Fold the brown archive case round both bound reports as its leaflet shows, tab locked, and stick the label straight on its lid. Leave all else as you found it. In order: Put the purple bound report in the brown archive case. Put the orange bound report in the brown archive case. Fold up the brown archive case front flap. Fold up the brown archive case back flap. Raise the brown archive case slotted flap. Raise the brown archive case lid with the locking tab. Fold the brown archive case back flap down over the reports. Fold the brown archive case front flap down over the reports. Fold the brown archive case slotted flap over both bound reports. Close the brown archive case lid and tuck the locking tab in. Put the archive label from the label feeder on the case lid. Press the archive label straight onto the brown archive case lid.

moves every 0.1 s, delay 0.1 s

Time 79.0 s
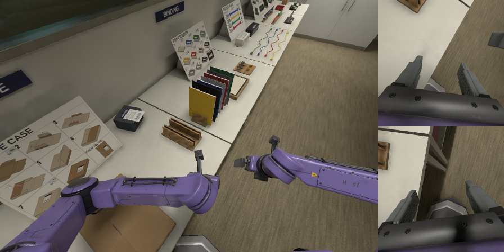C550 R556647320494591542597515483094e629575255 L514646309521583551597489479070e421622285 E498550

hold
hold
L501500500500499500500
hold
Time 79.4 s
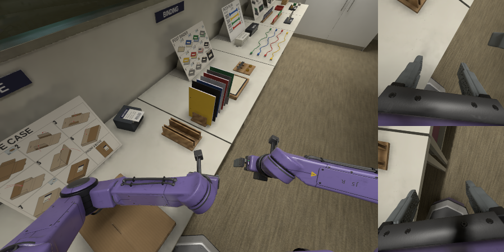C550 R556647320494591542597515483094e629575256 L514647309521583551597489479070e421622285 E498550

hold
R500499500
hold
hold
R500500500
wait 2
L481502520503501511489 B500500500
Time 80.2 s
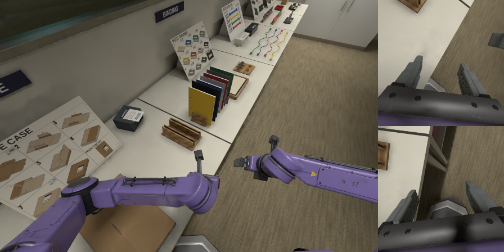C550 R556647320494591542597515483094e629575256 L514646309521583551597489479070e422622285 E498550

L462504540507502523478
L447505556509502532500
L444505560510502534489
L444504561510502534500e491463519
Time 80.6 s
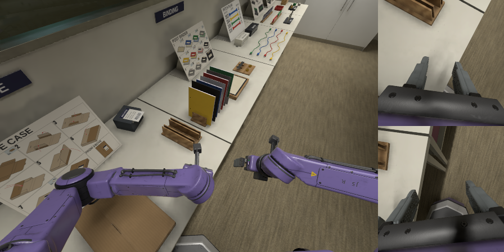C550 R556647320494591542597515483094e629575256 L502648322500582558596516478038e418610293 E498550

L444503560510502534493e494468515
L444503560509502534500e495472512
L443503561509502533500e496477509
L444505561509502531500
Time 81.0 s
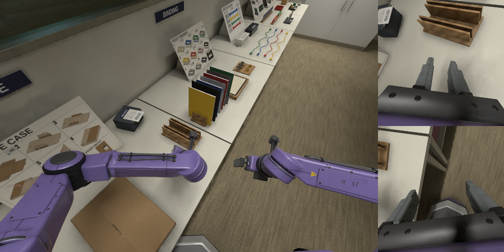C550 R556647320494591542597515483094e629575256 L483649344471568567581555479030e416600297 E498550

L445507561509502528500
L446509561508502527500
L446509561508502526500
L447510560508503526500
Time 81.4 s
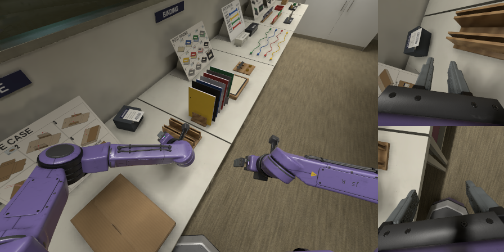C550 R556647320494591542597515483094e629575256 L463652365452547574556581485030e416597298 E498550

L447511559508503525500e508512498
L446514555507503524500e511517497
L447517549506502521500e513520495
L463513532504502514500
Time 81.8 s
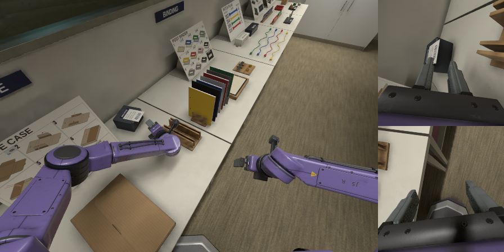C550 R556647320494591542597515483094e629575256 L444656386443524578529595492030e419602298 E498550

L481509515
hold
L501502499500501500500
hold
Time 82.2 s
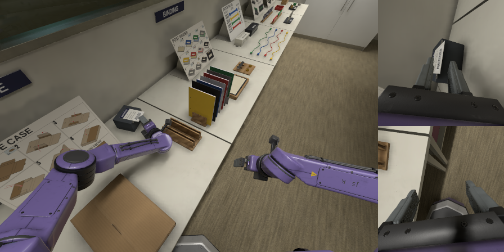C550 R556647320494591542597515483094e629575256 L437658392442516580520598494030e421604297 E498550

L500501500
L497501505
L494501509
L492500512500501500500
